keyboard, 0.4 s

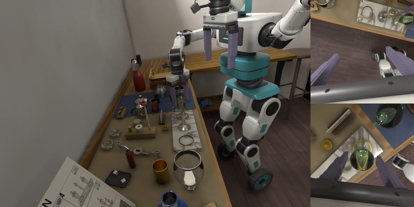R 65 488 899, 0 100 0, 80 0 59, 76. L 208 223 678, 0 100 0, -32 0 95, 128. Base. Camera 1430, -8 47 88, 99 16 0

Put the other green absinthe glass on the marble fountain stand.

R> a1 r19 w1
